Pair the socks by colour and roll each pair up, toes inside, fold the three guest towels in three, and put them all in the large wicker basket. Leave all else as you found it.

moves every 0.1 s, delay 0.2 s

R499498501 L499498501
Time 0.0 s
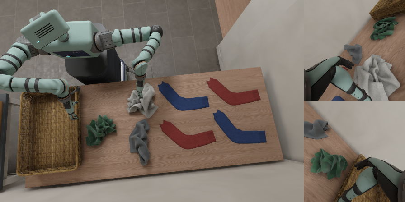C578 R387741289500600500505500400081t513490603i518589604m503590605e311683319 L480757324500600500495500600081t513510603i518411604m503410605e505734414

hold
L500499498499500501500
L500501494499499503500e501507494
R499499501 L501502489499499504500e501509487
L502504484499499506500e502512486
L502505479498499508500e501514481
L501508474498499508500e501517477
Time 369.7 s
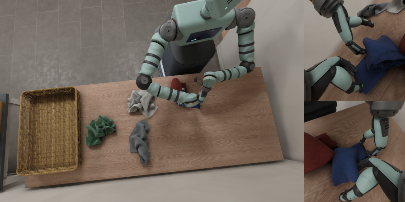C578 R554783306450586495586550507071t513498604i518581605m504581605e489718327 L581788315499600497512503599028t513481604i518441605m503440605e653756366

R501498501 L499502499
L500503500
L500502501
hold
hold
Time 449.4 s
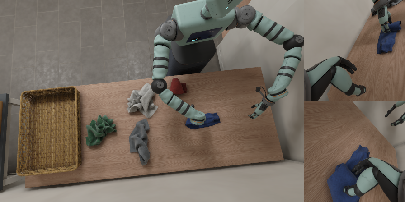C578 R576786281472596500596528500044t512511604i518568605m504568605e509722322 L657760291500600500537500593045t512490605i518432605m503432605e694708380

R501499501500500498500i500503500m500503500
R501498501500500498500t501495500i500504500m500504500
R502498501500500498500i500504500
R502499501500500498500t500496500i500504500m500504500
R502499501t500497500i500503500m500503500
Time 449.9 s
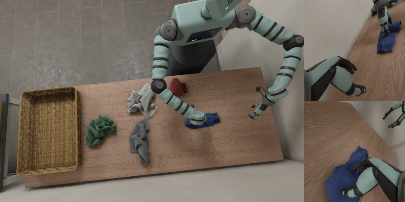C578 R578786281476597500597524500055t513505604i518573605m503573605e509723322 L657760291500600500537500593045t512490605i518432605m503432605e694708380

R502498501500500499500t500496500i500504500m500504500
R502498501m500503500
R502499502500500499500t500496500i500504500m500504500
R502499502m500503500
R503500501500500502500t500496500i500504500m500504500
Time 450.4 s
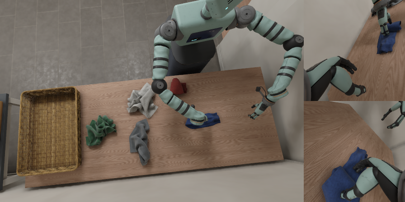C578 R579786281478598500598522500065t513501604i518578605m503578605e509724322 L657760291500600500537500593045t512490605i518432605m503432605e694708380

R504502501500500507500
R504502501500500508500t500499500i500501500m500501500
R503500501500500506500
R502498501499500504500t500502500i499499500
R502499501499500503500t500507501i499496501m500498500
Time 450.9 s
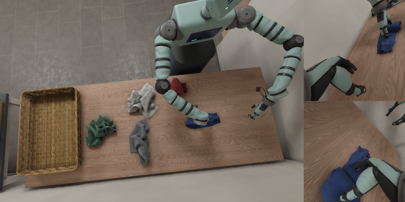C578 R581787281469595501595531500072t513497604i518582605m503581605e516723322 L657760291500600500537500593045t512490605i518432605m503432605e694708380

R502499501500500502500t500505500i500495500m500495500
R502498501500500502500i500497500m500499500
R502498501t500500499i500500499m500498500
R502499502500500501500t500503500i500496500m500495500
R501499502500500502500t500505500
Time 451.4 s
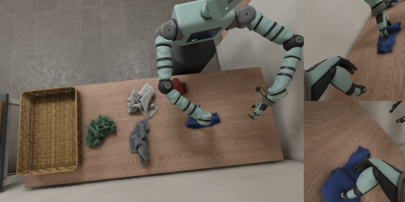C578 R583787281465594500594535500063t513502604i518577605m503578605e519722322 L657760291500600500537500593045t512490605i518432605m503432605e694708380

R501498501500500503500i500494500m500495500
R502499501500500503500t500505500i500495500m500495500
R502499501500500502500t500501500i500501500m500499500
R502499501500500502500t500505500i500498500m500498500
R502499502500500503500t500502500i500498500m500498500
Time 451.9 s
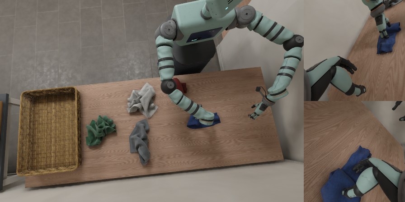C578 R584788281461592501592539500051t513508604i518571605m503571605e523722322 L657760291500600500537500593045t512490605i518432605m503432605e694708380

R502499502499500503500t500504500i500496500m500495500
R502498501499500503500t500504500i500495500m500495500
R502499501500500503500t500504500i500495500m500495500
Rt500501500i500499500m500499500
R500499501500500501500t500505500i500497500m500498500
